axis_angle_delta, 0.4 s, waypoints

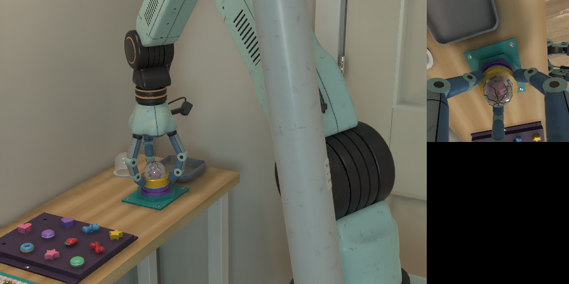R 405 -241 48, 0 0 -100, -69 72 0, 51, tips 0 -33 146, 30 16 146, -29 18 146. Base. Camera -307 842 581, 44 -83 -34, -88 -47 -1

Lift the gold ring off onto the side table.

position: 0.0 0.5 3.7; rotation: -0.02 -0.04 1.00 1.8; gripper: 3.6; thumb: 0.0 1.5 -0.5; index: -2.2 -0.9 -0.8; middle: 2.0 -1.1 -0.8
base: 0.0 0.0 0.0
